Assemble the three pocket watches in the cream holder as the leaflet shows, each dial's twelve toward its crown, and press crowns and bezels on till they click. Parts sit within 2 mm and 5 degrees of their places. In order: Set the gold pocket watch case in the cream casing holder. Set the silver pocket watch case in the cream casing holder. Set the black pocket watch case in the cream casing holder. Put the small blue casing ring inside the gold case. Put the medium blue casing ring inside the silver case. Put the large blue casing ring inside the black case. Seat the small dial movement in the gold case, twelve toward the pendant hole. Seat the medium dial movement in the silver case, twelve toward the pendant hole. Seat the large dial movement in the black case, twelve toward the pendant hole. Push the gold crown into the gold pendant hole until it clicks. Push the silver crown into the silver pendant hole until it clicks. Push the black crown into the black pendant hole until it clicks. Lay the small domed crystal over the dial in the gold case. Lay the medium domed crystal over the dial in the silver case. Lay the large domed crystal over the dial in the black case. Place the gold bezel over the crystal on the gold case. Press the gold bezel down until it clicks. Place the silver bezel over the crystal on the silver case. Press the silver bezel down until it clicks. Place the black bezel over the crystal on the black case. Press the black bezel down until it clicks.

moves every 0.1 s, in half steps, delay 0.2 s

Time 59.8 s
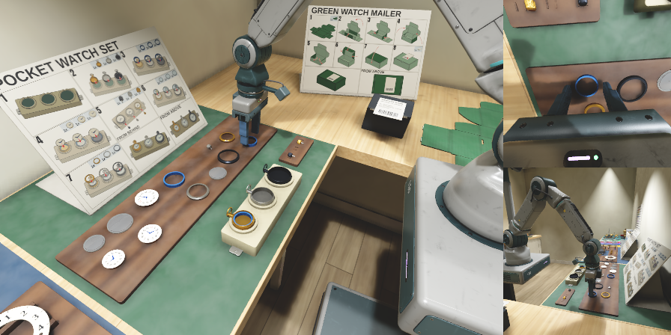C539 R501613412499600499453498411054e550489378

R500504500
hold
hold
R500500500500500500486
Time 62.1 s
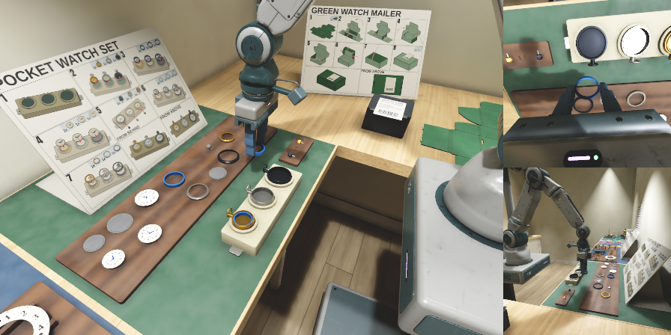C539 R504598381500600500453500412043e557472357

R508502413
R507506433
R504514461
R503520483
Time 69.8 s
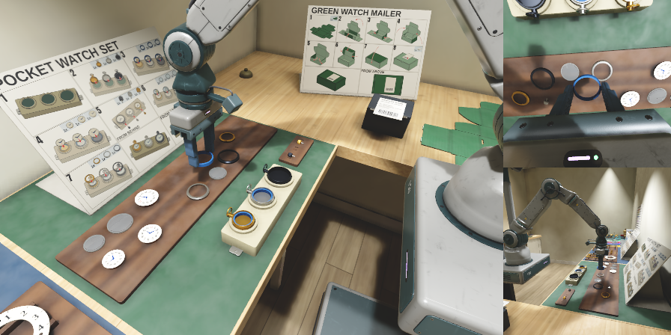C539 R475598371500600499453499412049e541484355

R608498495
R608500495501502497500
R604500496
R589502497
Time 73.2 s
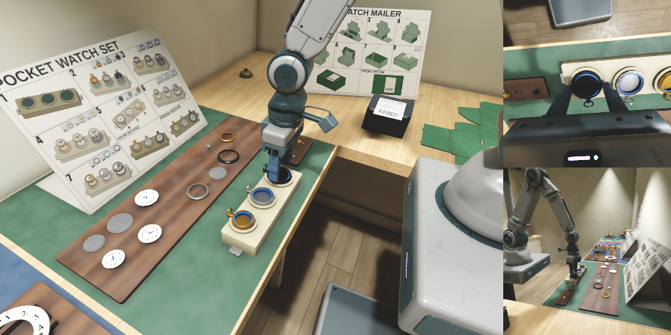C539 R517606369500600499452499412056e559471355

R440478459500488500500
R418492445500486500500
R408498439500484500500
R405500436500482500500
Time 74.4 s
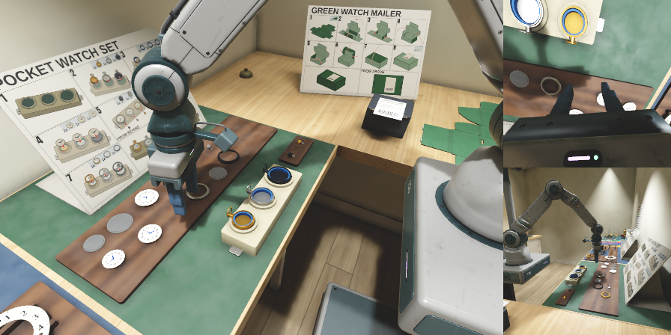C539 R471599339501600499479499402048e538483342

R406500438498484501500
R414506442501486502500
R427514450501486502500
R452528467
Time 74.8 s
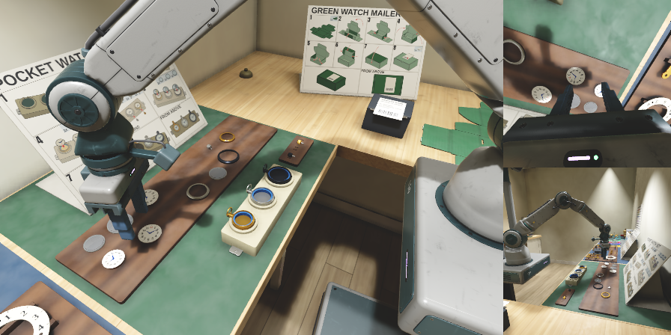C539 R449599325501600498492499400048e526495337

R476536487500496500500
R492532497
R497520499
R500510500499500503500
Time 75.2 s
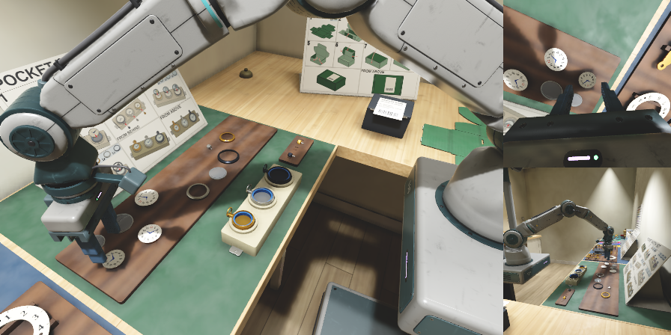C539 R441605319501600499498499400048e518506332

hold
R501498502
hold
hold
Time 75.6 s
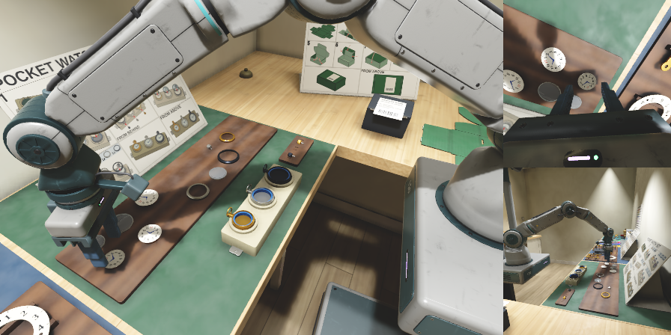C539 R441607319500600499498499400048e518508332

R500508500
R500518500500498500500
R502528499
R502530499
R502524499
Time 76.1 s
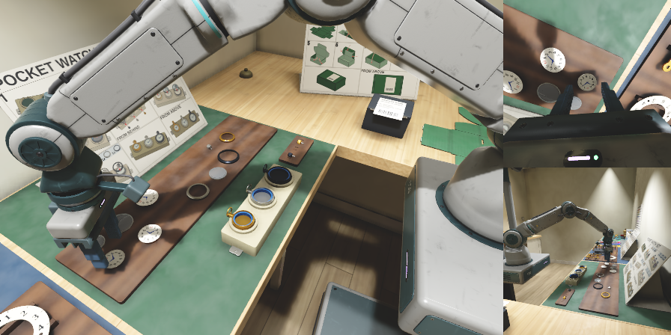C539 R441608319500600499498499400048e517508332

R500516500
R501508502
hold
hold
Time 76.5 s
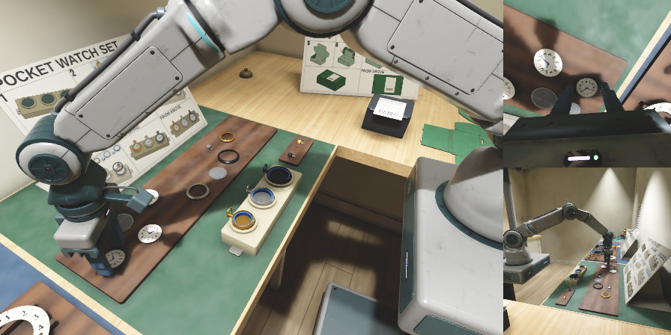C539 R441613319500600499499499400048e516511332

R500500500500500500485
hold
hold
hold
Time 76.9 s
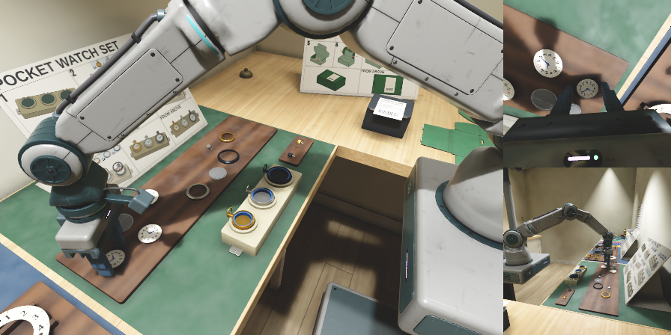C539 R441614319500600499499499400046e516511332

hold
hold
R500490500
R500478500
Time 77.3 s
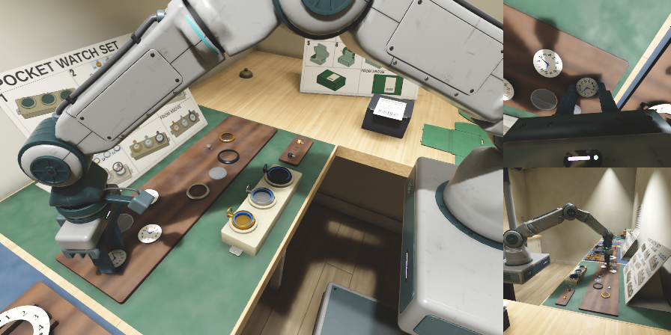C539 R441614319500600499499499400036e516511332

R504452500
R511436504500502500500
R509452505
R505482502
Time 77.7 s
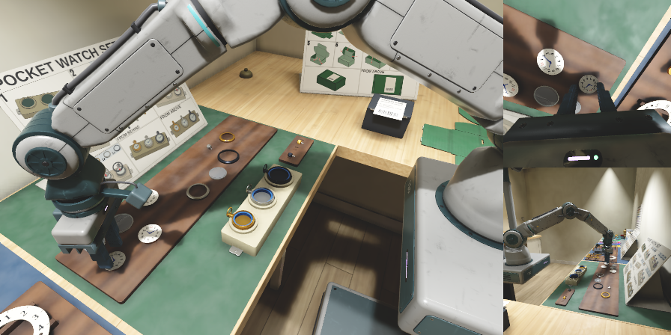C539 R441609319500600499499499400033e517508332

hold
hold
hold
R500502500500500500515
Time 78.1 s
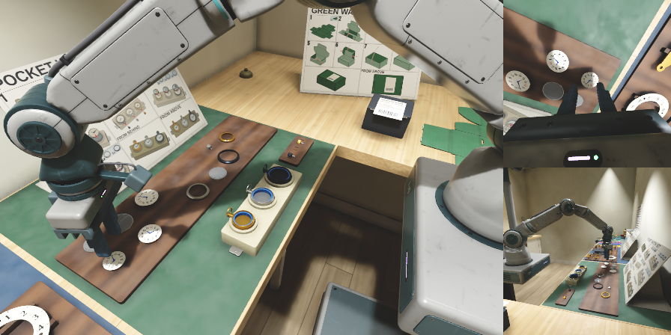C539 R442603319500600499498499400033e520504333

R499508498
R498516496
R498524495
R498534495500498500500
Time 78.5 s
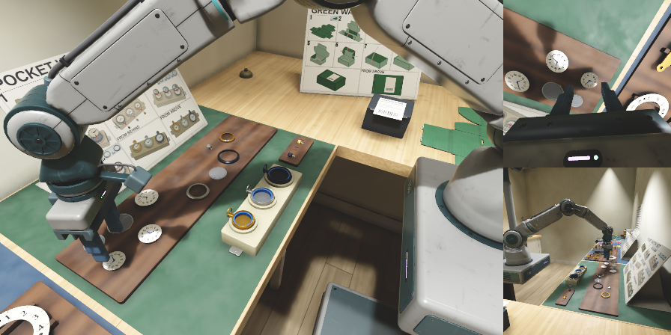C539 R442604319500600499498499400048e519505333

R498540495
R498534496
R499524498
R500512500
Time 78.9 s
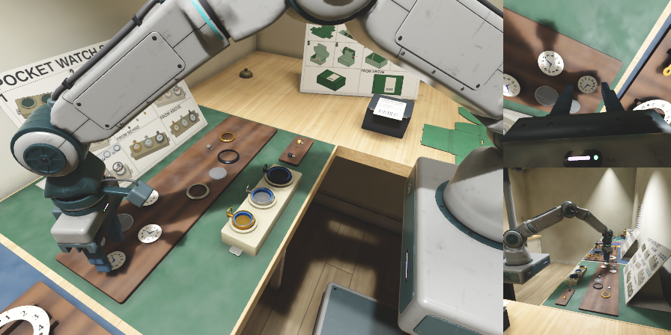C539 R442610318500600499499499400048e517508332

hold
hold
R500500500500500500485
hold
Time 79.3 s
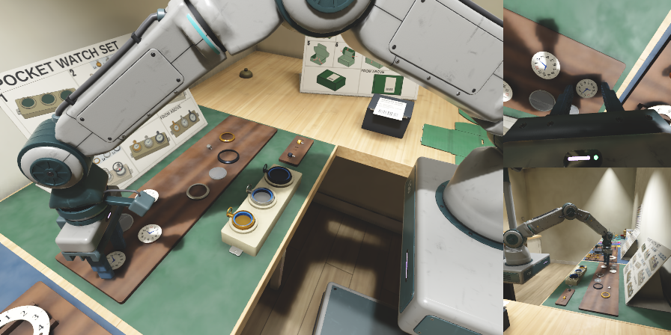C539 R441614318500600499499499400048e516510332

hold
hold
hold
hold
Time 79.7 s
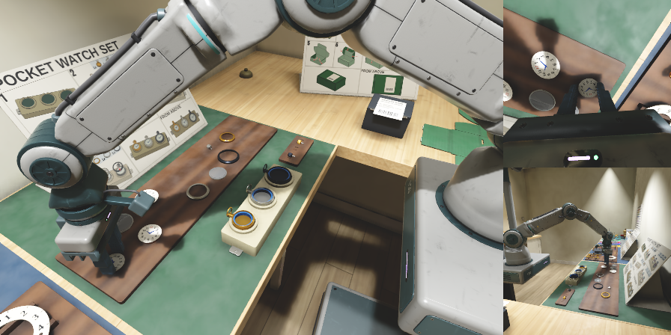C539 R441614318500600499499499400033e516510332

R500502500500500500515
hold
hold
R500500500
R500496500
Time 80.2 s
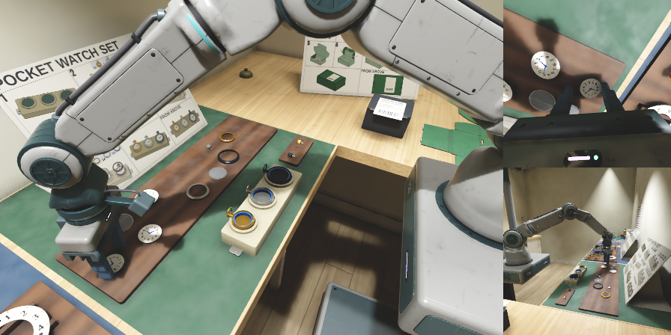C539 R441614318500600499499499400048e516511332

R500492500
R500482500500498500500
R500468500500496500500
R501464502500490500500
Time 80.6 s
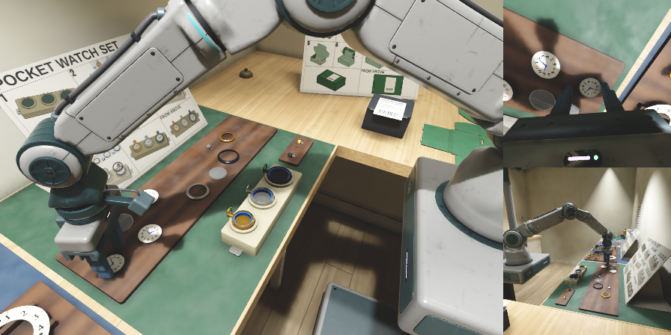C539 R441613318500600499499499400048e516510332

R500472500500480500500
R500486500500478500500
R501496502500482500500
R501500502500488500500
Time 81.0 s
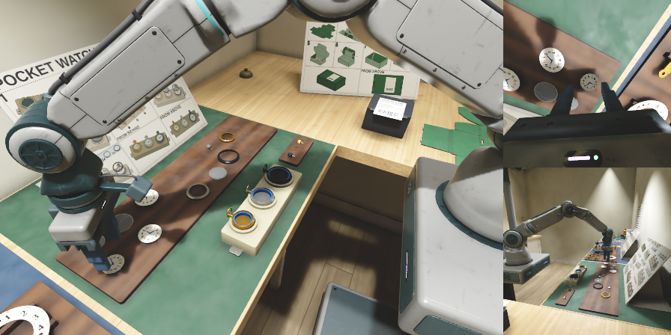C539 R442607317500600499506499400048e518507332

hold
hold
hold
R500510496
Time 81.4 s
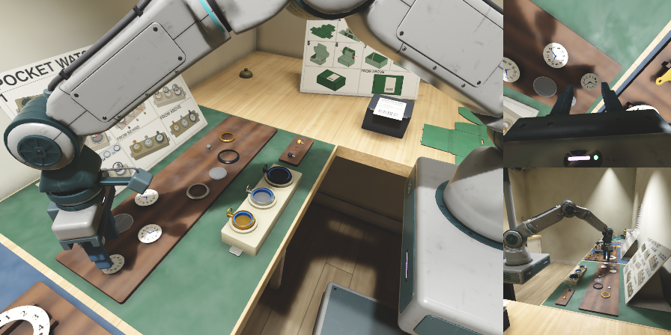C539 R441606318500600499516499401048e518507333

R501520493
R500528491
R501528493500498500500
R500524496
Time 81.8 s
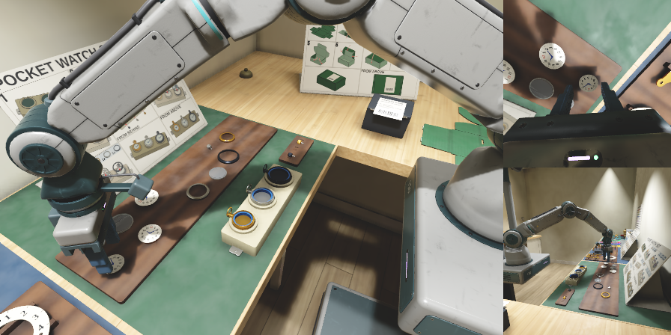C539 R441609317500600499516499401048e517508333

R500516500
R500508500
hold
R500502500
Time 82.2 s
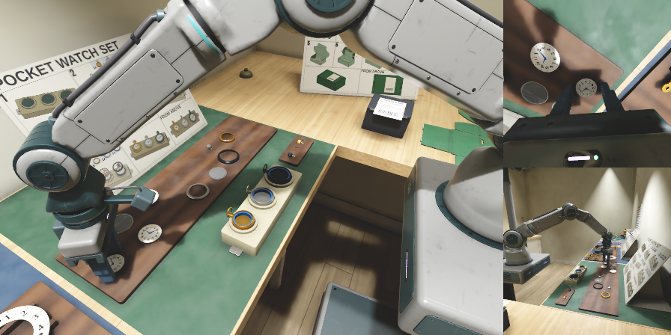C539 R441614316500600499517499401048e516511332

R501500502500500500485
hold
hold
hold
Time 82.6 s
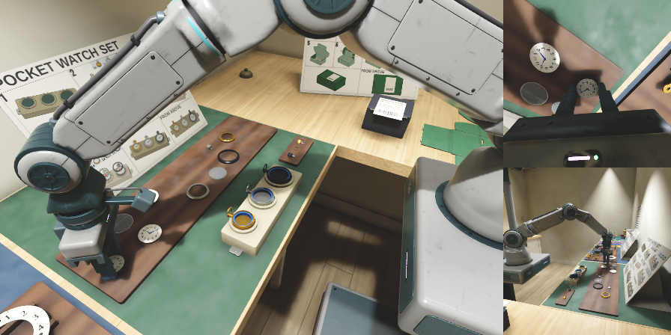C539 R442614316500600499517499401036e516511332

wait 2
R500490500
R500478500
R504452500500502500500
R513432505500504500500
R537428514500512500500
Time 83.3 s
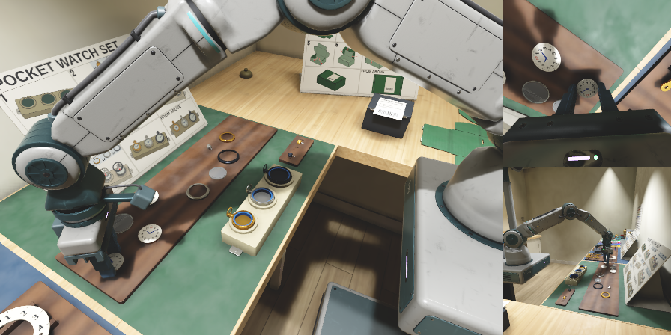C539 R441613316500600499517499401036e517510332

R564444524500520500500
R585468532500528500500
R594488536500532500500
R599498538501534497500
